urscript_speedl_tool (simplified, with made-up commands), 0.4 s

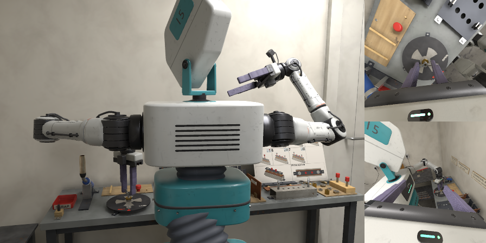R 211 -15 1072, -92 31 -22, -10 36 93, 128. L -227 420 1102, 0 100 0, 82 0 -57, 40. Base. Camera 485, 0 11 99, 100 0 0

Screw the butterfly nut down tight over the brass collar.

right: speedl(in_tool([0.000, 0.000, 0.000, 0.00, 0.00, 0.00]), a=5)
right: rq_move(0)
left: speedl(in_tool([0.000, 0.000, 0.014, 0.00, 0.00, 0.00]), a=5)
left: rq_move(194)
set_base([0.000, 0.000, 0.000])
